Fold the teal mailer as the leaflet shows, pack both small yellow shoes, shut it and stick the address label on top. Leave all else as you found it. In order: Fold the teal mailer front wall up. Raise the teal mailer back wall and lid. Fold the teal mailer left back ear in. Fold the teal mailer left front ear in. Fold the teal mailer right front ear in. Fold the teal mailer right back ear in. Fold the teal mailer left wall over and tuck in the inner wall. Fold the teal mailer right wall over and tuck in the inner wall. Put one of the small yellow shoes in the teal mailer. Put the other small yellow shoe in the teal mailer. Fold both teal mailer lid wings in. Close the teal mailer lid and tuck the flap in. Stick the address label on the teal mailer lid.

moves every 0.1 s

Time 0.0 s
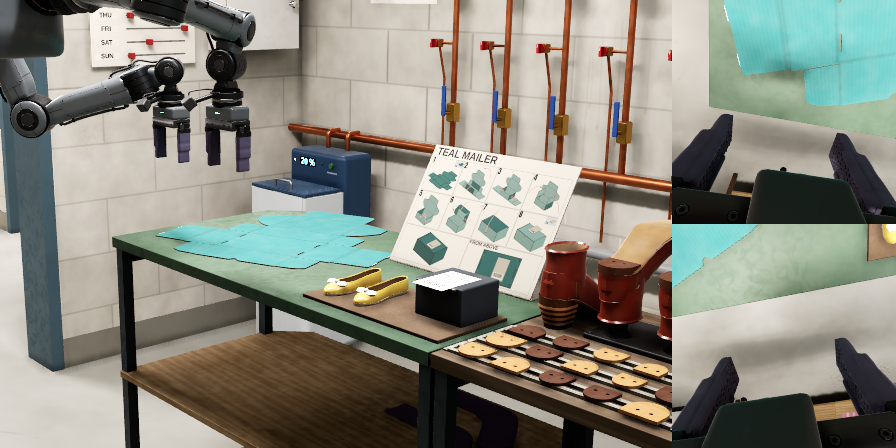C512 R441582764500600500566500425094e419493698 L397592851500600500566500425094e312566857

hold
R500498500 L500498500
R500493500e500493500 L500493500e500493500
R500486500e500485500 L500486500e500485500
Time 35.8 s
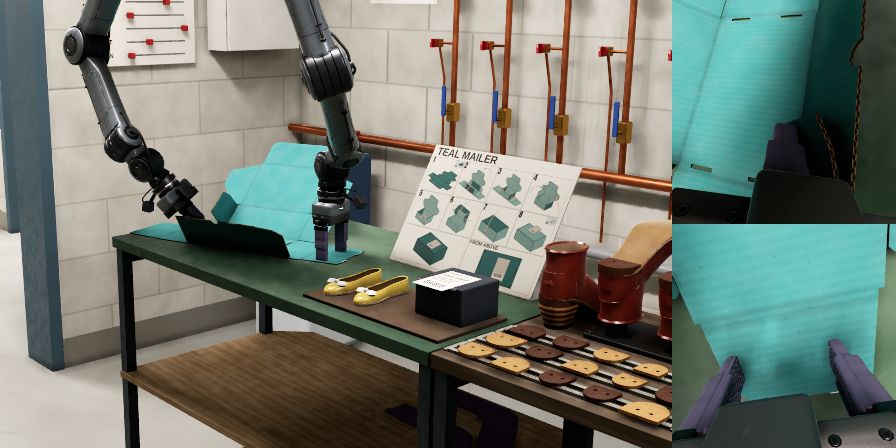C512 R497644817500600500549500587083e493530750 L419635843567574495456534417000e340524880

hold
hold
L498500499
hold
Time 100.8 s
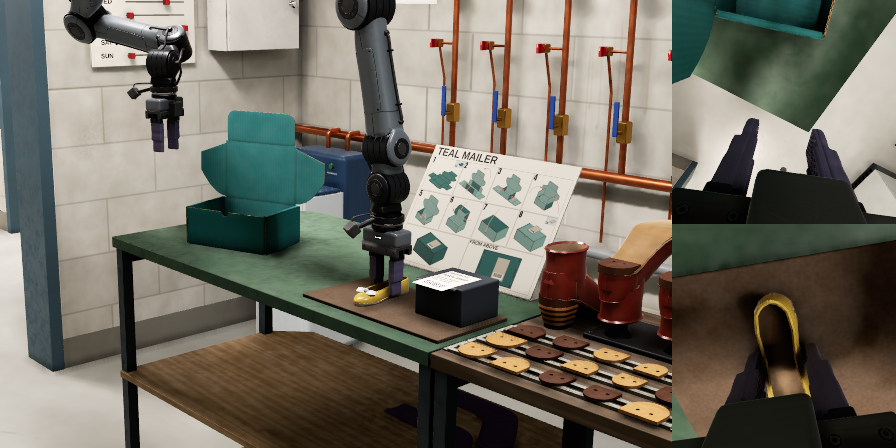C512 R524640730500600500568500427039e512496740 L391588868500600500450500413047e334509914

R500500500500500500497
hold
R500500500500500500497
R500500500500500500497
R500500500500500500497
R500500500500500500497
R501500500500500500497
R500497501500500500497
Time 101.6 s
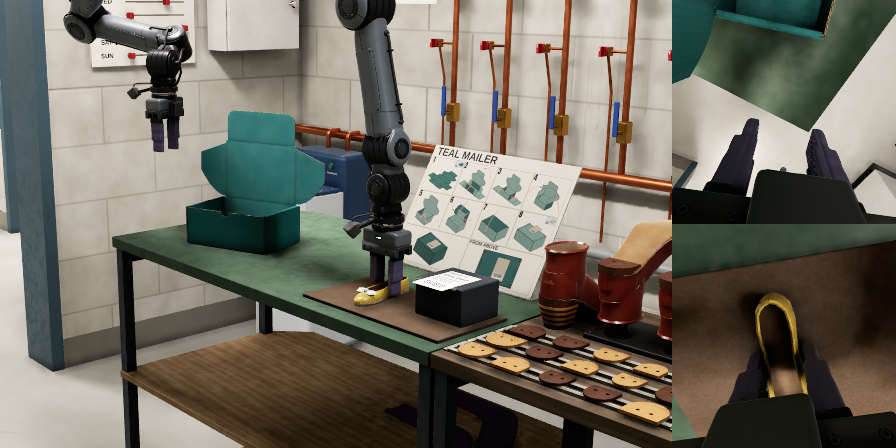C512 R524640730500600500568500427036e512496740 L391588868500600500450500413047e334509914

R495486507500497500497
R489472513500494500497
R485461519500491500500
R481457524500489500497
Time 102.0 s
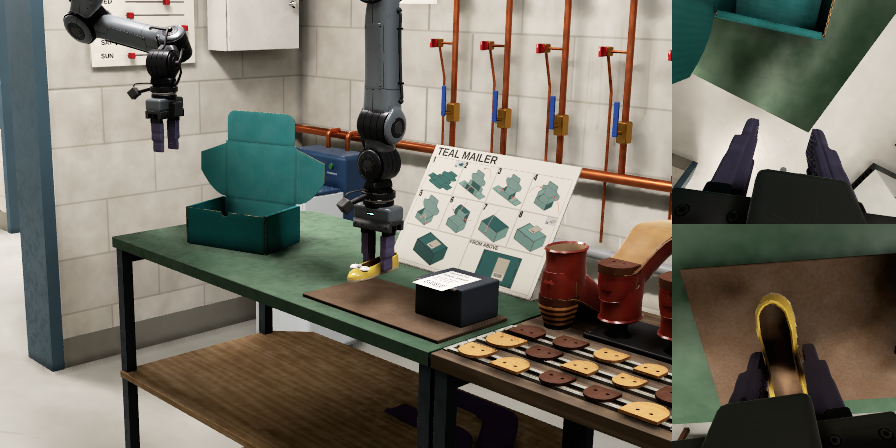C512 R519626737500600500576500435036e520483739 L391588868500600500450500413047e334509914

R476459531500486500500
R471465536500483500500
R466475542501481501500
R462486546501479501500
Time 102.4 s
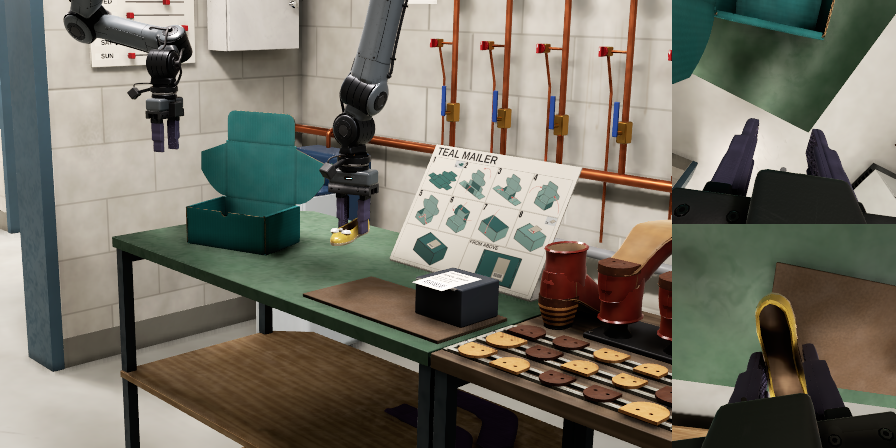C512 R505613754500600500590500457036e528471743 L391588868500600500450500413047e334509914

R461494550500477500500
R460498551500477500500
R460499551500477500500
R460500551500477500500
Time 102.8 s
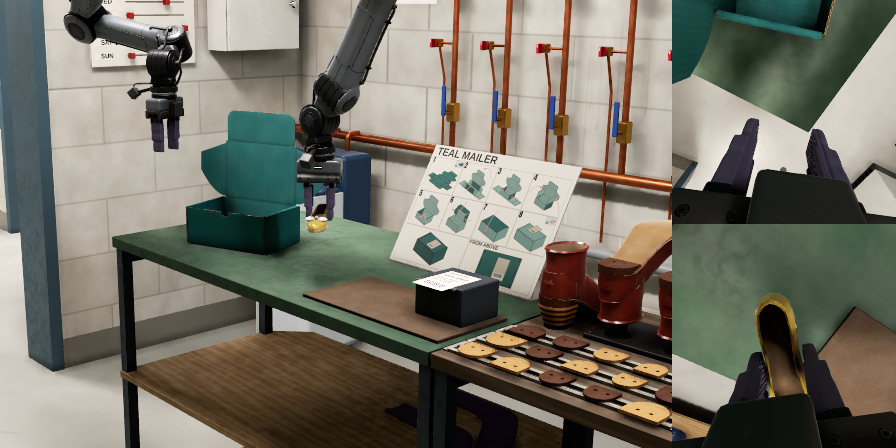C512 R488612776500600500600500492036e524479742 L391588868500600500450500413047e334509914

R460500550500477501500
R460499550500477501500e484539509
R461499550500477500500e482542514
R460499551500477500500e479544518
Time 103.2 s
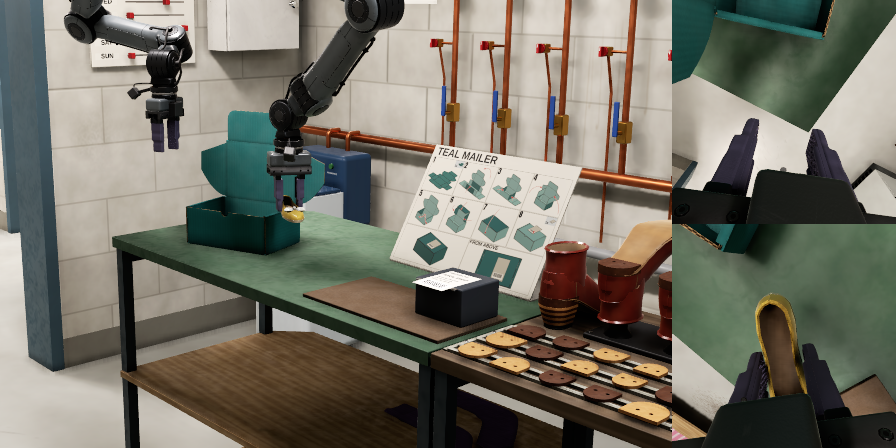C512 R470611799500600500596500528036e517497746 L391588868500600500450500413047e334509914

R460499550500477500500
R460500551500477500500
R460500550500478500500
R460499550500478500500
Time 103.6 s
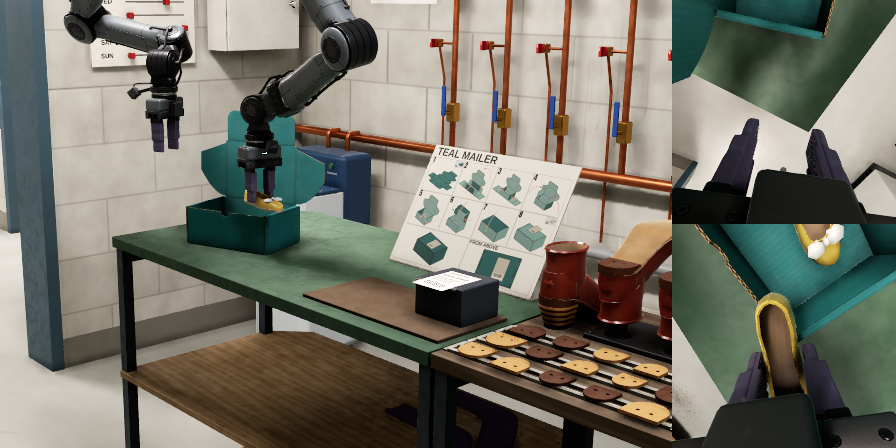C512 R452611821500600500580500560036e505516757 L391588868500600500450500413047e334509914

R461499549500477500500
R462499549500478501500
R464499546500479500500
R468499540500482500500
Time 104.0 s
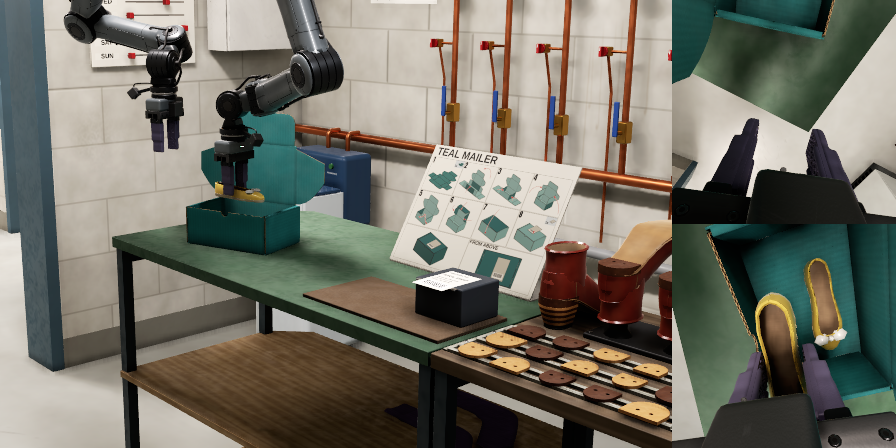C512 R435611842500600500556500583036e488531775 L391588868500600500450500413047e334509914

R481499523500489500500
R495500506
hold
hold
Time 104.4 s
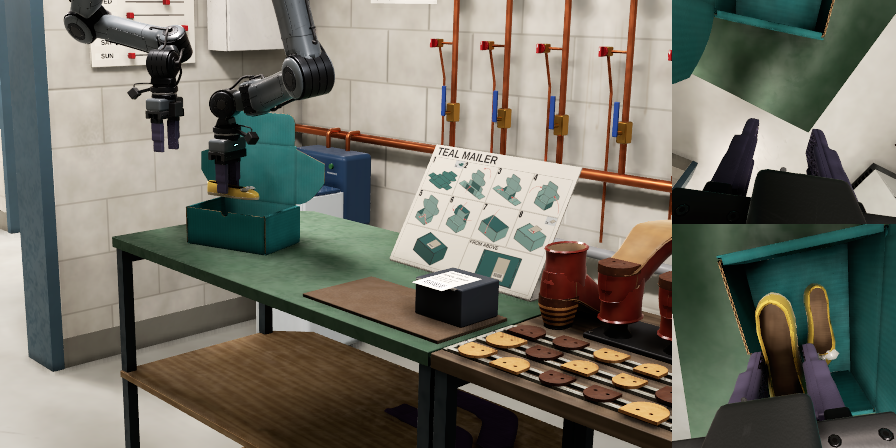C512 R432611846500600500551500586036e483533781 L391588868500600500450500413047e334509914

R499513501
R499528500
R501538500
R501543499
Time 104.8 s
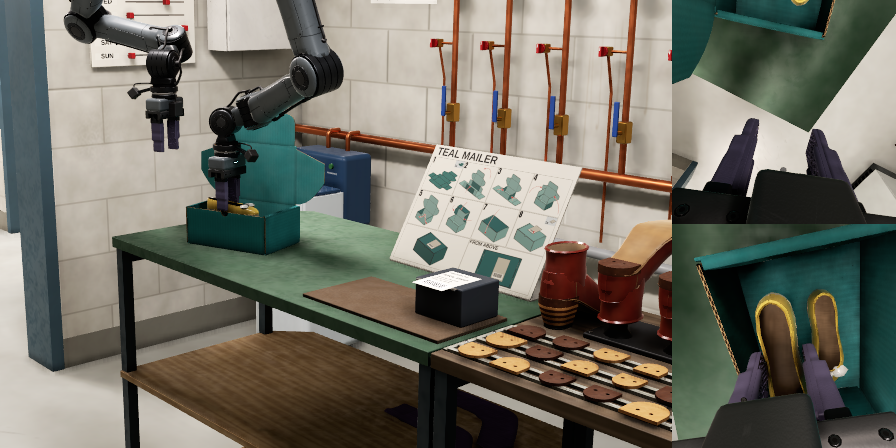C512 R432624846500600500551500586036e488533788 L391588868500600500450500413047e334509914

R500543500500500501497
R500540500
R500529500500500500500
R500517500500500500510
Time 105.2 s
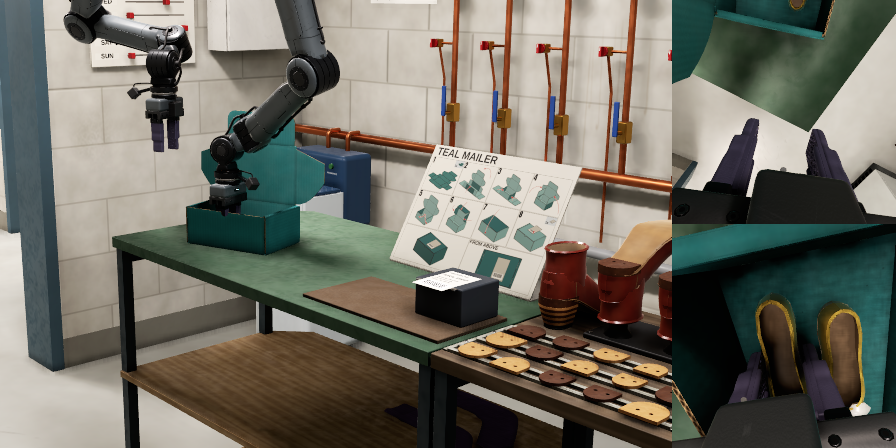C512 R432640846500600500551500586036e486533796 L391588868500600500450500413047e334509914

R500508499
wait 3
R500500500
hold
hold
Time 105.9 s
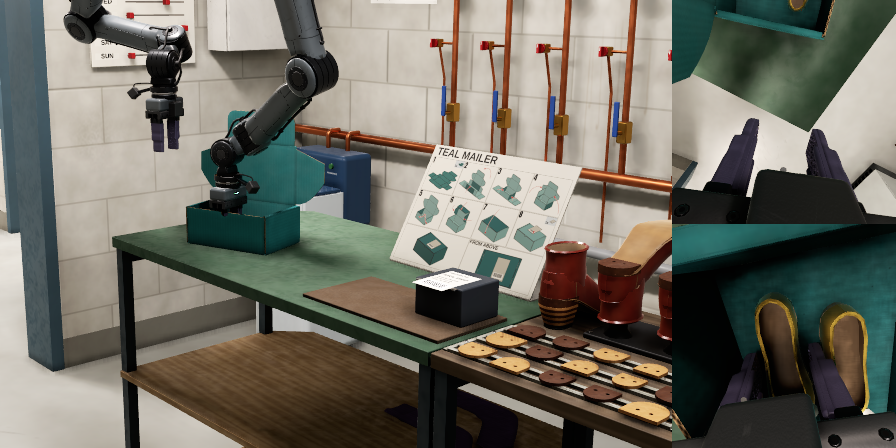C512 R432641846500600500551500586046e485534796 L391588868500600500450500413047e334509914

R500483500
R500465500
R500455500
R500451499
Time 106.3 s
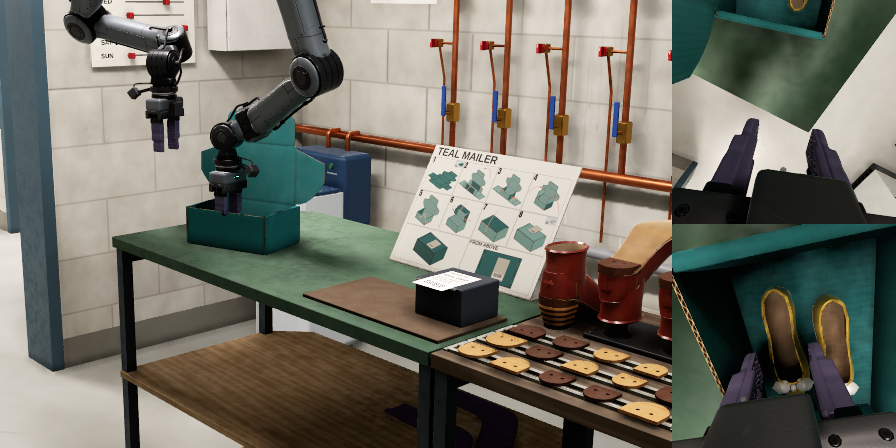C512 R432628846499600500551500586046e488533791 L391588868500600500450500413047e334509914

R504448497501500501500
R512449494501500503500
R527456486503500506500e501491455
R539464478505500509500
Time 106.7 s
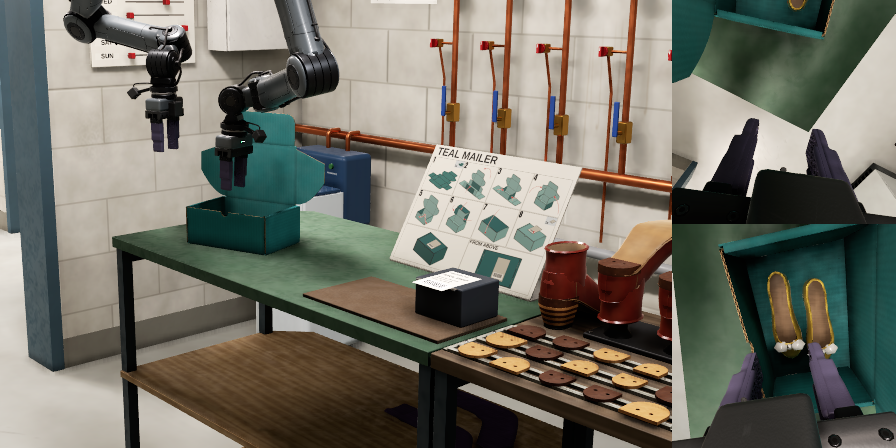C512 R437606843494600503551501586046e487531774 L390588868500600500450500413047e334509914

R547468473506500510500
R546471473506500511500
R541476476505500511500
R532481482504500509500
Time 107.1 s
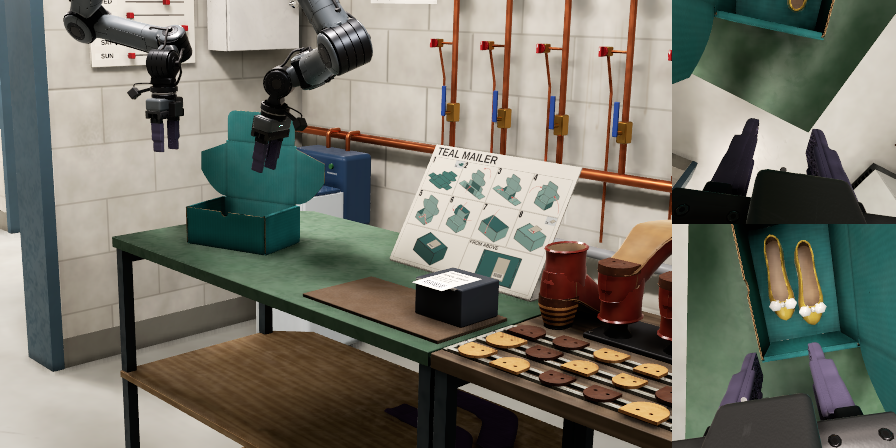C512 R457593832478597511551501586046e505515755 L391588868500600500450500413047e333509914

R517489490
R505497497501499501500
hold
hold
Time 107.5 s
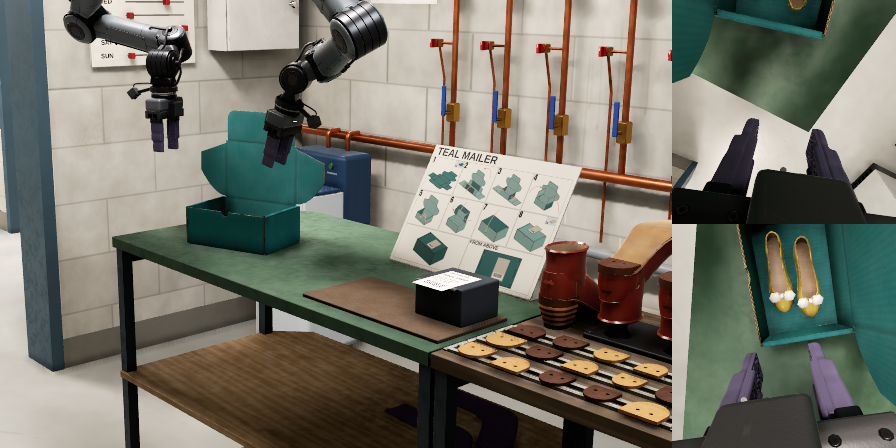C512 R462591829474596514550501587046e509509751 L391588868500600500450500413047e333509914

hold
B493497502
B481494507
B469489513
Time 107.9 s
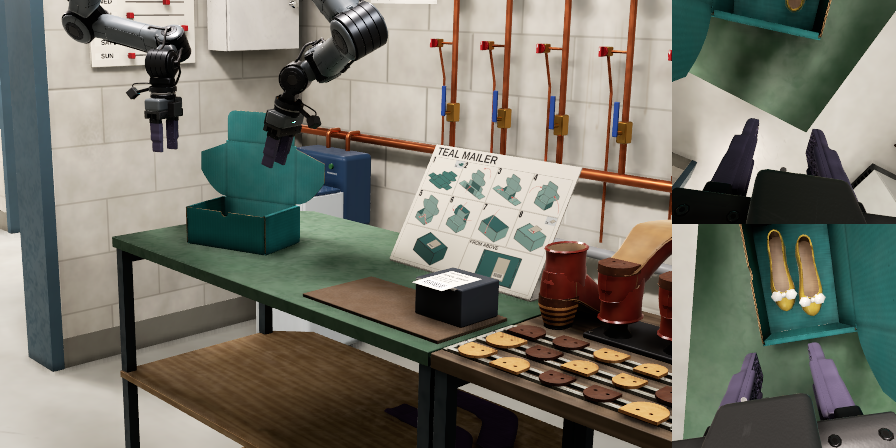C512 R461591827474596514549501587046e509509749 L390588865500600500451500413047e332509909

B459486517
B450483519
B445481521
B443480523
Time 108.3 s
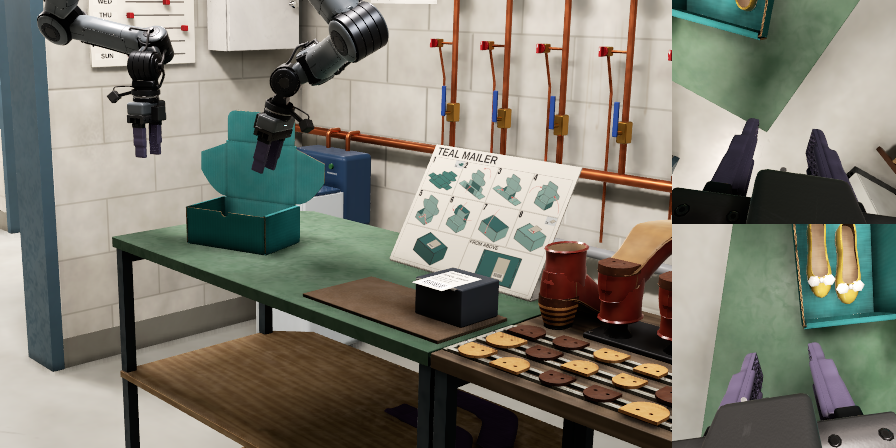C512 R456591807473596512544501590046e509509733 L383588841500600500456500410047e322509883

B444480523
B449482521
B456484518
B465488514
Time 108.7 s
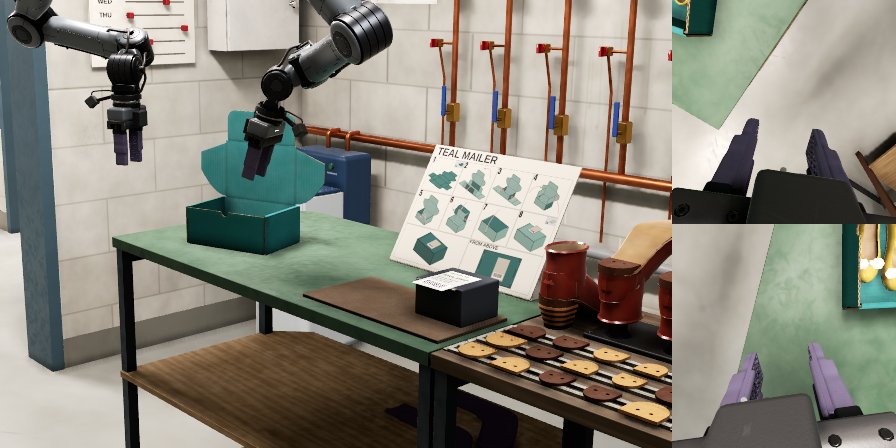C512 R452591786473596510538501592046e510509716 L377589816500600500462500408047e314509853

B476492509
B489496504
hold
hold
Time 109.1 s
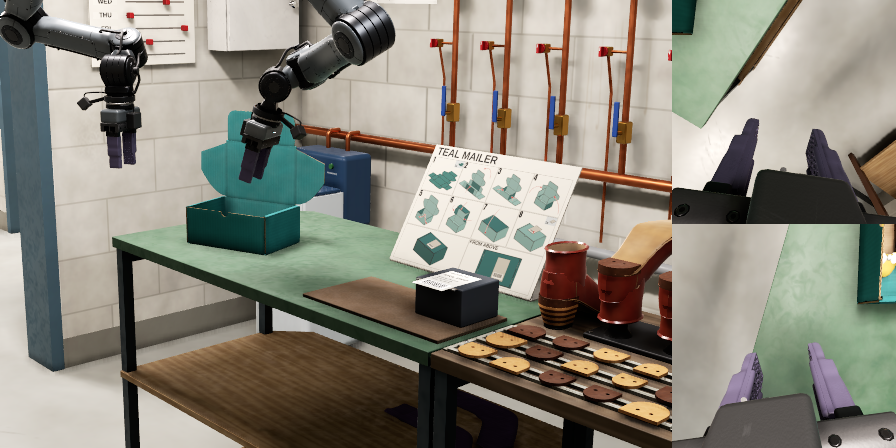C512 R451591781473596510536501593046e510509711 L376588808500600500463500407047e312509845

hold
hold
hold
R510499511501501502500 L507499516500501500500e506490513
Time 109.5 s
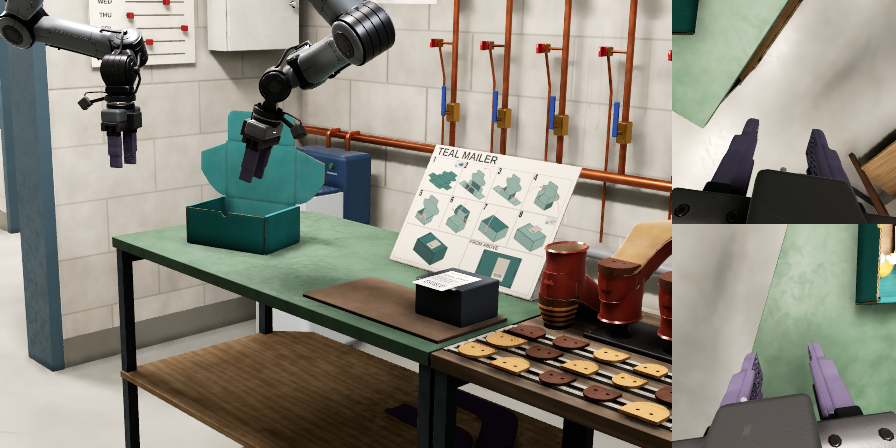C512 R451591781473596510536501593046e510509711 L376588809500600500463500407047e312509845

R520498522502502504500 L514498534500503500500e514478527
R530496533503503506500 L521497549500504500500e519468534
R533496536503504507500 L521497553499504500500e518470528
R536496539503504507500 L522496555499504500500e514479519
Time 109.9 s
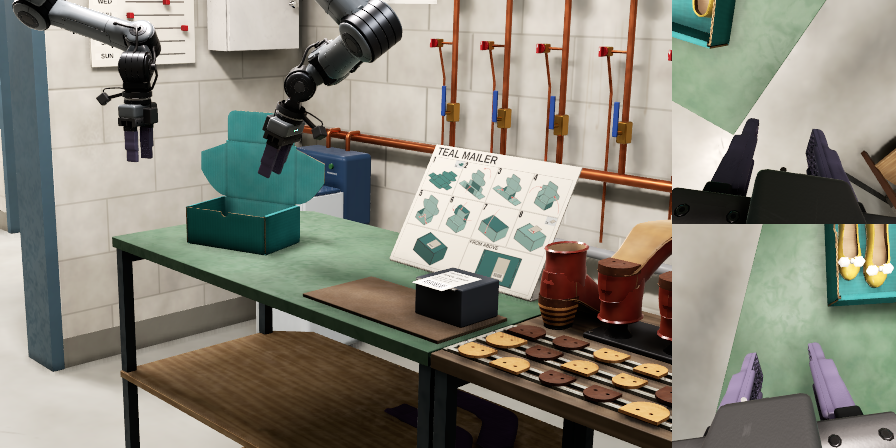C512 R463589794465593515541501591046e514508716 L384588828500600500459500409047e319497858

R536496540503504508500 L522496555499504500500e514484514
R537496540503504508500 L523497555500504500500e516487511
R536496540503504507500 L523497555500504500500
R534497539503503506500 L523497555499504500500
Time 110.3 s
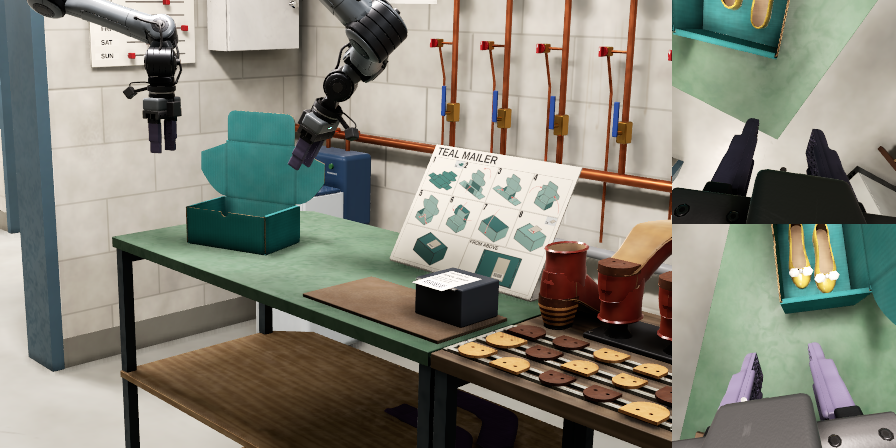C512 R479588812456587521546502589046e517509726 L394586852500600499453499412047e326491863

R530498537503503506500 L522496555500504500500
R525500536502503504500 L523497552500504500500
R519502534501502502500 L523498546500503501500
R514503533 L523499540
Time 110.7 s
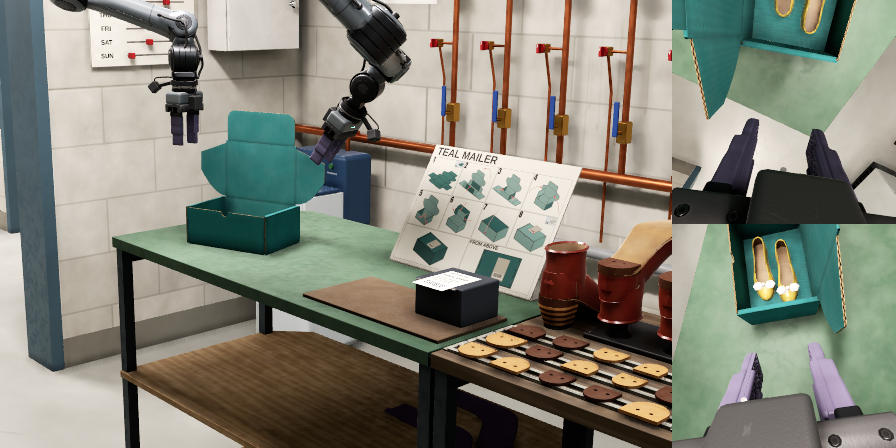C512 R491588828451583526549502587046e518511740 L404585875499600498448497415047e338488867

R511504531500500500500 L523500534501501500500
R508505528 L521502528
R507504524500500500500 L519502523
R504502514 L512501512
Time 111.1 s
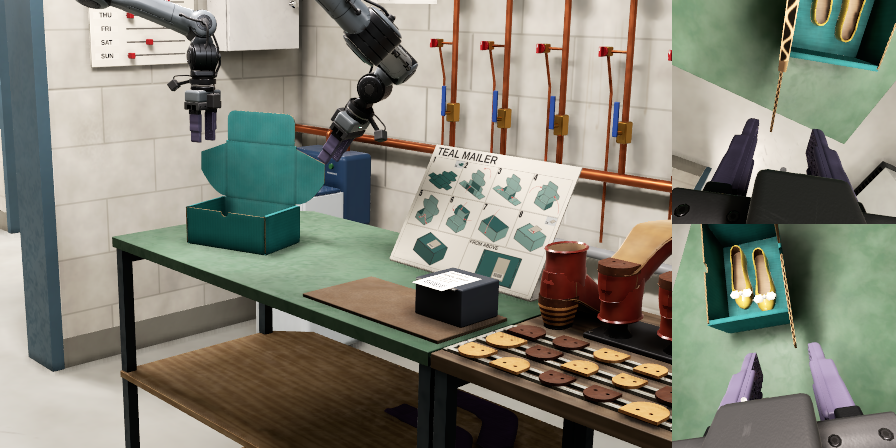C512 R495589840450583526549503587046e516512754 L413586889499600498447498415047e352486867

L504500503
R499501499 L499501499500500500500
R500500500
hold
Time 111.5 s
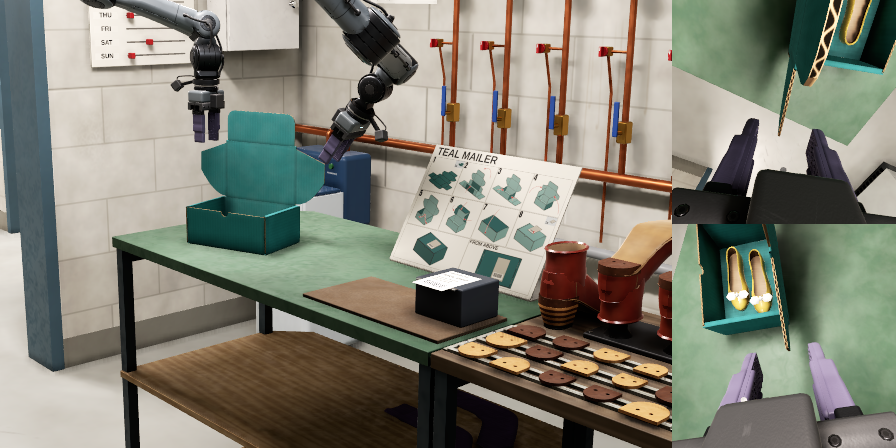C512 R495590842450583526549502587046e516512755 L414586889499600498447498415047e353486866

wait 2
R500501501
hold
R500500501
hold
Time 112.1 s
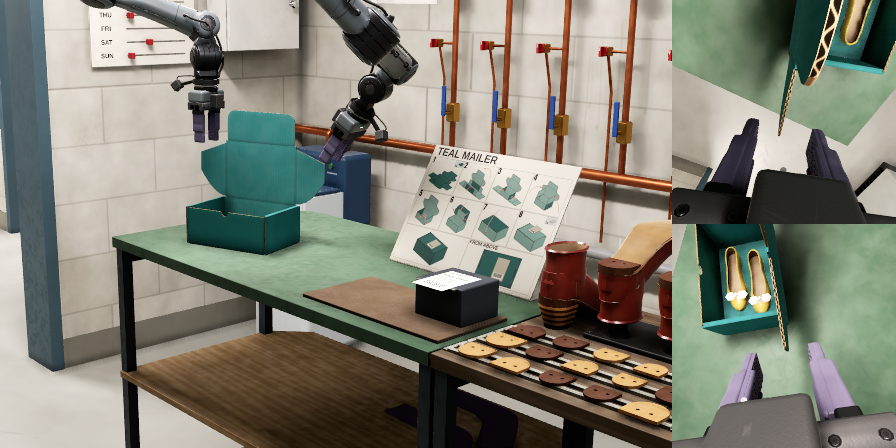C512 R495590842450583526549502587046e516512755 L414586889499600498447498415047e353486867

hold
R495507502500500500494 L500509501500500500493
R491515504500501500487 L500518501500499500486
R489518505 L499522499
